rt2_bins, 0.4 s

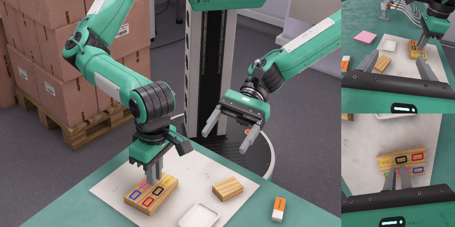R 711 -302 47, 0 0 -100, 75 -66 0, 12. L 672 -135 106, 69 -64 -34, -68 -74 0, 88. Camera 1404 -353 751, -79 10 -60, 13 99 0

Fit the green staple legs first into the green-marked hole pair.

0 102 126 125 128 128 128 231 128 128 128 128 128 128 52
